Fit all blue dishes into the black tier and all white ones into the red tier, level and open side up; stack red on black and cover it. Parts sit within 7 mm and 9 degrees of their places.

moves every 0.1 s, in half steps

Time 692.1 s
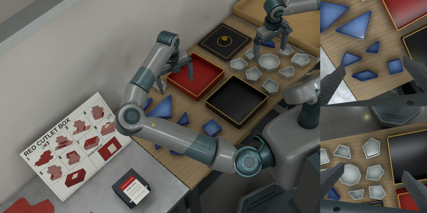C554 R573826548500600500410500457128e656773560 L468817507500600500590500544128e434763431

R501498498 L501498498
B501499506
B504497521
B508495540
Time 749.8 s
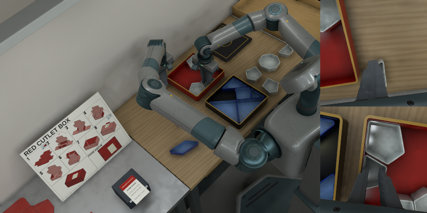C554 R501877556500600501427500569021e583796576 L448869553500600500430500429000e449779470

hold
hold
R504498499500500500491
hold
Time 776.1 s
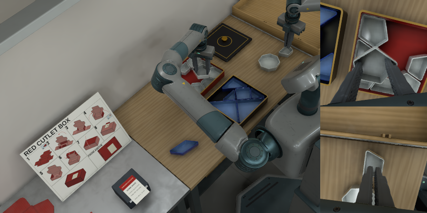C554 R607869600500600500568500427005e687790573 L493861563500600499406501533050e463776485

L343504533502442501500e480530492
L351512529502446501500e486536501
L376522523502456501500e492540508
L406528518500468502500e498540511
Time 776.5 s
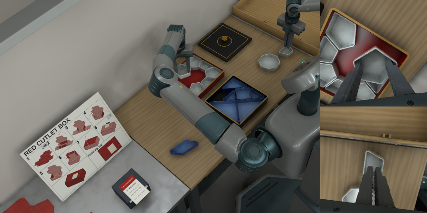C554 R607869600500600500568500427005e687790573 L469864568501600500400501504050e460781484

L445522509500480502500e503528514
hold
L494502499
hold
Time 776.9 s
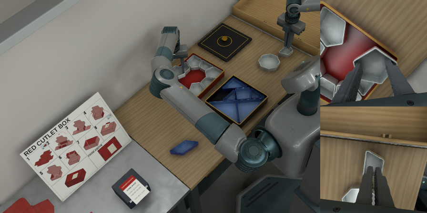C554 R607869600500600500568500427005e687790573 L465866569500600500400500498050e460784485

hold
hold
R500508498 L499508496502502500500
R502520500500498500500 L499518496502504500500
R502532500 L499530496
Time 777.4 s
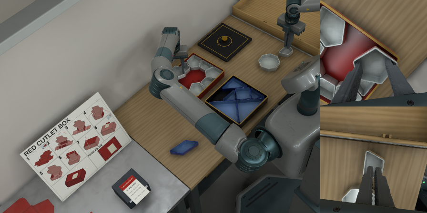C554 R607870600500600500568500427005e687790573 L464868569500600500400500499050e459785485

R501538498 L499536496500502500500
R501538498 L498538499
R501538496e493506506 L496536499
R499532496 L496530499
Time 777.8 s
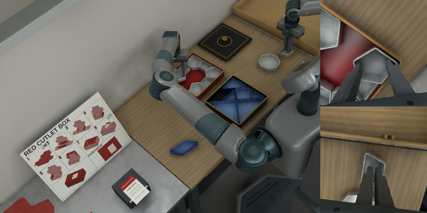C554 R607877600500600500569500427005e686793574 L464874569500600500400500499050e459788485

R499526496 L496526499
R500516498 L498516499
hold
hold
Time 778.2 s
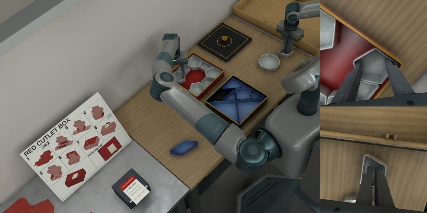C554 R607881600500600500569500427005e686793574 L464877569500600500400500499050e459790486

hold
R499498496500500502516 L500498498500500500490
L500498498500500500490
L500498498500500500496
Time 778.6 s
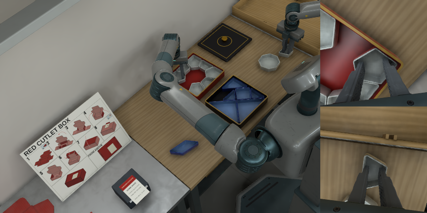C554 R607881600500600500569500427020e686793574 L464877570500600500400500500040e459790486

R500496498500500500500
hold
hold
hold
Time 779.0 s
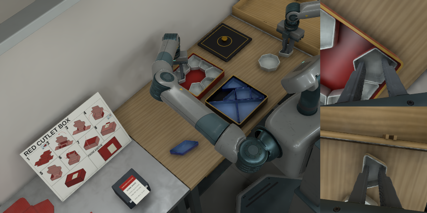C554 R607881600500600500569500427020e686793574 L464877570500600500400500500036e459790486

hold
hold
R499472496500500500505 L499474496500500500471
R497446497 L500446492
R488414495500496500500 L500420475502506500500
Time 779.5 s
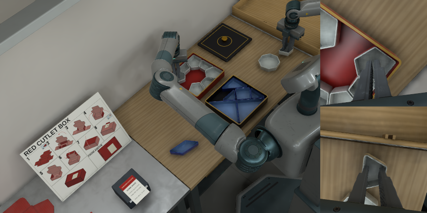C554 R607876600500600500569500427021e687793574 L463873569500600500400500500005e459789486

R474402488500490500500 L504412448502512500500
R441410475502478500500e448450516 L505428410500524500500
R403432463502466500500e415444530 L505452375500532500500
R372458452500456498500 L508476350500540500500
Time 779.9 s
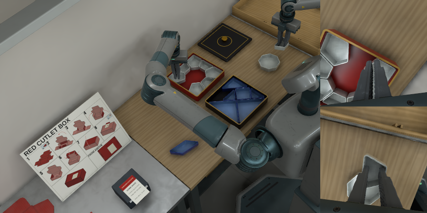C554 R597863597499600500578501437021e681786575 L464862555499600501401499513005e452779474

R352478449500450498500 L508490336500544498500e432468368
R345490444500446500500 L511496329498546499500
R345496444500446502500 L512498326498546499500
R343496443500444502500e342476527 L512500325498546499500
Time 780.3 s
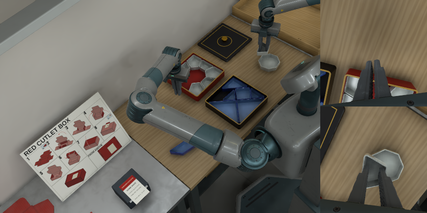C554 R571861588500600500593500463021e658779582 L466861528499600501407499538005e441774452

R343498443500444502500e336480518 L512500325498546499500
R341496443500444500500 L512500325498546499500
R341498443500444502500 L512502326498546499500
R341496443500444502500 L513502328498546500500e477524351
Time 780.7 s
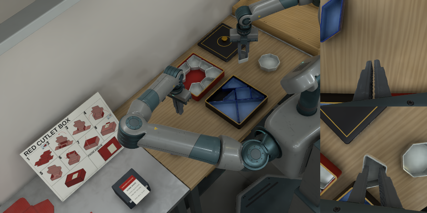C554 R545861580501600500600499494021e632776584 L467861500500600501420499560005e434776427

R343498443500444502500 L512506333498546500500e483534350
R343498445500446502500 L513512339498544500500e493538356
R343498445500446502500 L512522349498540499500
R343498445500446502500 L510534378498532499500
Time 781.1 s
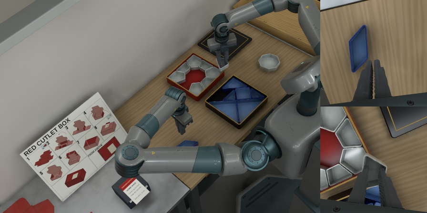C554 R519861571501600500597499525021e605778581 L469864475500600502437498577005e432782402

R343498445500444502500 L508542412498524499500
R346500448500444502500 L506534449
R348502450500446502500
R355506450500448502500 L504506491498502500500
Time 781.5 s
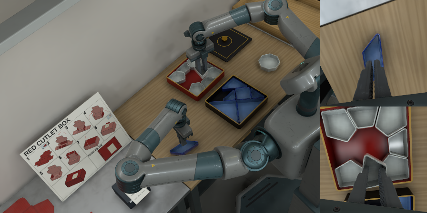C554 R493861562501600500584499554021e580783572 L469869466500600501443499582005e432789391

R363512452500452502500
R388522461500460502500
R415528471501470504500
R454524486503482503500 L504496501
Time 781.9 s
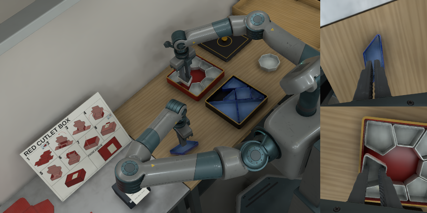C554 R474865555501600499570500571021e561789559 L469869466500600500443500582005e432789391

R481512496
hold
hold
hold
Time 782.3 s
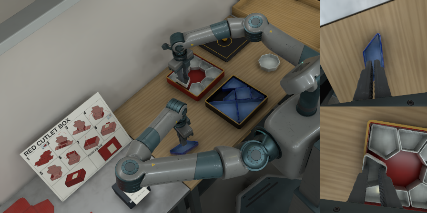C554 R473866555500600500569500573021e558791557 L470869466500600500443500582005e432788391

R502498500500500500500
hold
hold
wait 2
R504496501
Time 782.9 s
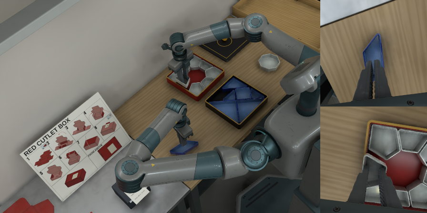C554 R473866555500600500569500573021e558791557 L469869466500600500443500582005e432788391

R507496503 L504498501
hold
hold
hold
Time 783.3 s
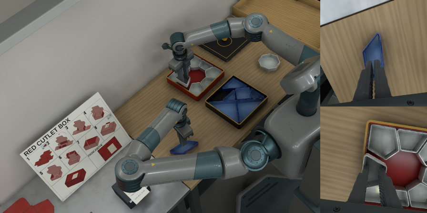C554 R473866556500600500569500573021e559791558 L470869466500600500443500582005e432788392

R504498499 L504498499
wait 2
R504500499 L502500500
R506504499 L502504500500502500500
R506508501 L500508498
R506510501 L501512498
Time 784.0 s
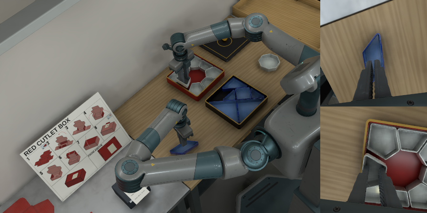C554 R473867556500600500569500573021e559791558 L469870466500600500444500583005e432789392

R504512501 L501512498
R504512499 L502514500
R504512499 L502514500
R504512499 L504514499
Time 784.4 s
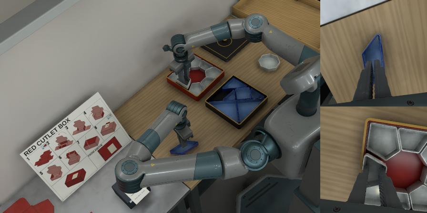C554 R474870556500600500569500573021e559793558 L469873466500600500444500583005e432790392

R502512500 L504512499
R502512500 L504512499
R502512500 L502512500
R504512499 L502514500
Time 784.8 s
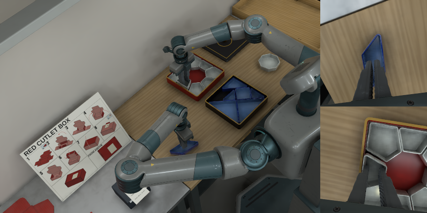C554 R474872556500600500569500573021e559794558 L469875466500600500444500583005e431791392

R504512499 L502514500
R503512497 L504514499
R502512500 L502512500e500500508
R501512498 L502512500
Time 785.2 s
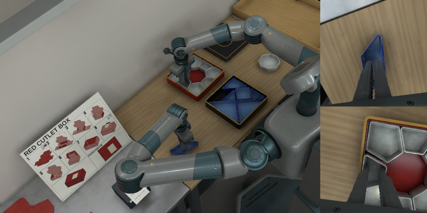C554 R473875556500600500569500573021e559795559 L469878466500600500444500583005e431792393

R502510500 L502512501
R504510499 L504512499
R504510499 L504512499
R504510499 L504510499
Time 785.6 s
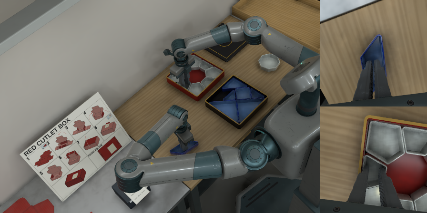C554 R473877556500600500569500573021e558797559 L469880466500600500444500583005e431792393

L502506500
hold
hold
R504498499500500500491 L504498499500500500517
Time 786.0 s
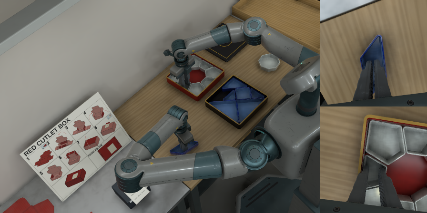C554 R473877556500600500569500573021e558797559 L469881466500600500444500583005e431793393

hold
hold
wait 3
R502474500
R506448501
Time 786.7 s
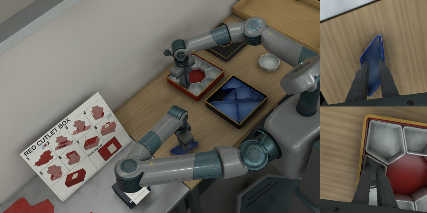C554 R474877555500600500569500573012e558797559 L469881466500600500444500583020e431793393

R521422503500492502500
R544412510500482500500e538442522 L502494500500500500505
R579426520498466500500 L502474500
R612448529500452500540 L502446501
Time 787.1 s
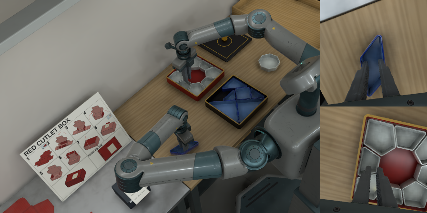C554 R479864557500600501562500578012e564788562 L469880466501600500444500583022e431793393

R640472535498440500540 L508418508
R655486537500432500532 L519404520e507450519
R662494540500428498500 L539412550500496502500e504434567
R662498542500428498500 L558432581500494502500e505422618
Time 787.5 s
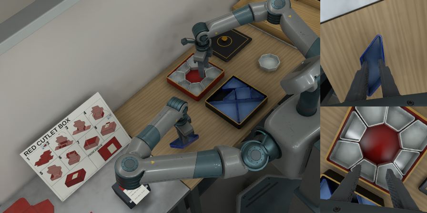C554 R502861563499600501531500595056e587784576 L471866469500600501444500583022e432786395

R662500542500428498500 L575458610498492500500e508426663
R662500542498428499500 L587476625498490500500e517434685
R664500541500428498500 L593490632500490500500e529448691
R663500539500428498500 L595496634502490500500e543458689
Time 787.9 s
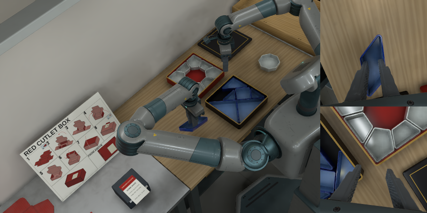C554 R528861570499600500491500600056e612785585 L484861488500600499439500580022e434774423

R663500539500428498500 L595498634502490500500
R662500540500428498500 L595498634502490500500
R660502540500428498500e657522502 L595500634502488500500
R655506539500430498500e652524493 L593504632502490500500
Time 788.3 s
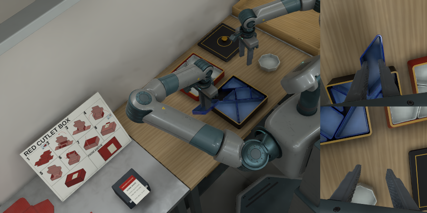C554 R554861577499600500452499588056e639788587 L499861510499600499435500576022e443769452

R648512537500432498500e646526484 L590510627502490500500
R637520533500438498500e635530478 L582520618502490500500
R611532525500450498500 L565532593
R578540516500464498500 L545538567502494500500
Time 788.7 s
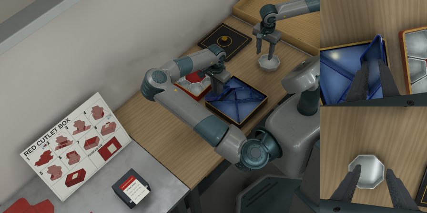C554 R577865583499600500424499565056e662792584 L513864530500600499431500572022e456770474

R543532506 L523532538
R518518500501490498500
hold
hold
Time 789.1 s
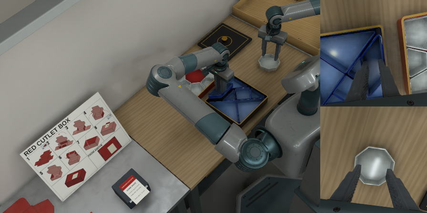C554 R582869584500600500418500558056e667795583 L516868535500600499430500571022e459773479

R501498498500500500500
hold
hold
hold
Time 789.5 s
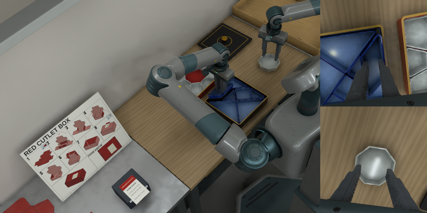C554 R583869584500600500418500558056e668795583 L517868535500600500430500571022e459773479

R497496497 L499498496
R495496495 L497498495
L495498495
R495498497
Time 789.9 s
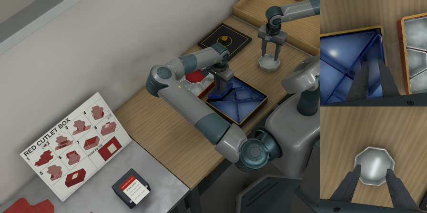C554 R582869584500600500418500558056e667795583 L516868535500600500430500571022e459773479

R497498497
L499498496
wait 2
R500498498
R500504498 L500502498
R500508500 L500506498
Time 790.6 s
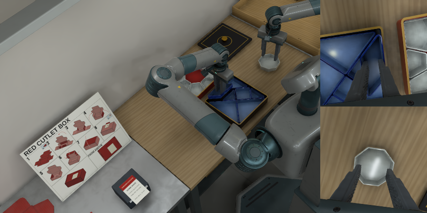C554 R582869584500600500418500558056e667795583 L516868535500600500430500571022e458773479

R502512500 L500510498
R501512498 L500512498
R501512498 L499512496e501504504
R499512496 L501512496
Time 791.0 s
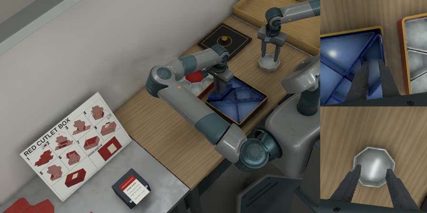C554 R582871584500600500418500558056e667796583 L516871535500600500430500571022e458775479

R500514498 L501512496
R500514498 L501512498
R500514498 L500512498
R499512496 L500512498
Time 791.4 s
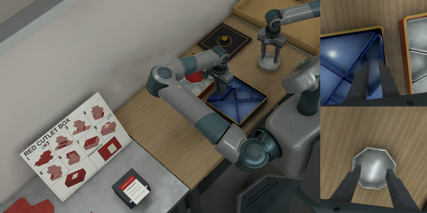C554 R582874584500600500418500558056e667798583 L516873535500600500430500571022e459775480

R499512496 L499512496
R499512496 L499512496
R500512498 L499512496
R500512498 L500512498
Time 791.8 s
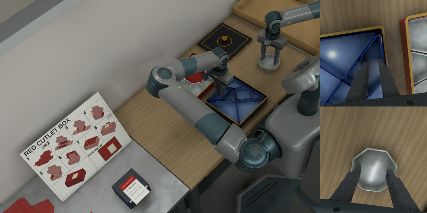C554 R582876584500600500418500558056e667799584 L516875535500600500430500571022e458777481

R500512498 L500512498
R500512498 L500512498
R499512496 L500512498
R499512496 L499512496
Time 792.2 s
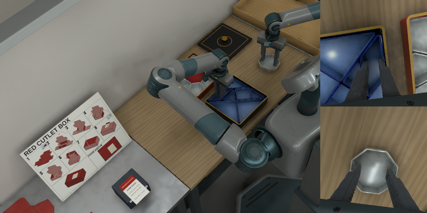C554 R582879584500600500418500558056e666800584 L516878535500600500430500571022e458778481

R499512496 L501510496
L501506496
hold
L500500498
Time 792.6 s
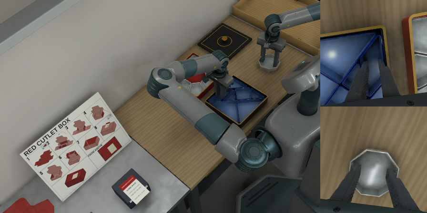C554 R582881584500600500418500558056e666801584 L516879535500600500430500571022e458779482

R501498498500500500517 L500500498502500500490
hold
hold
R500498498
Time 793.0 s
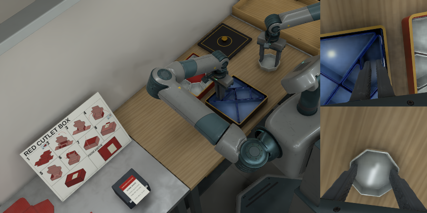C554 R582881584500600500418500558071e666801584 L516879535500600501430500571012e458779481

hold
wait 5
L501474498
L500446498500502500500
L499416496500512500500
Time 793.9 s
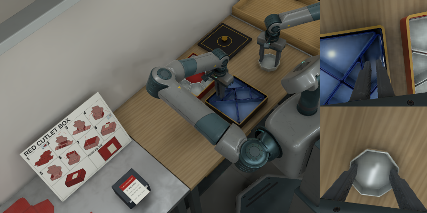C554 R582881584500600500418500558071e666801584 L516875535500600500430500572012e458778481

R500494498500500500505 L496404491500526500500e500450473
R500474498 L491416488500548500500
R499448496 L488440482500568500521
R490418494e489458498 L487468478498582500500
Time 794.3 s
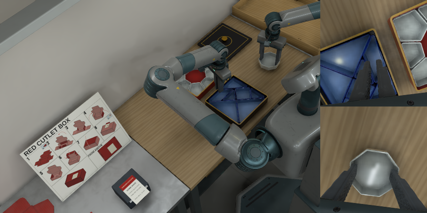C554 R582876584500600499418500558073e667800584 L515862533500600501452499588029e457771476

R475404491 L484484477498590500500
R440410488502502500500 L484494477500594500500
R406430483502504500500 L484498477500594500500e477522483
R371456477500506500500 L484500477500594500500e477522483
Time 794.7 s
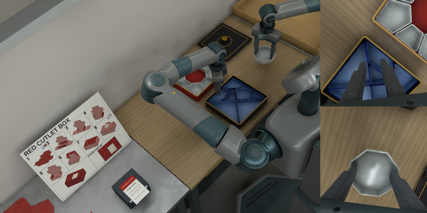C554 R572863583500600500419500559073e659792585 L512861530500600500503500600033e453774473

R352476475500506500500 L482500477500594500500e479520482
R343488471500508500500 L484500477500592500500e479522482
R341494472 L485502479500588500500e482522484
R339496470500508502500 L489504480500574500500
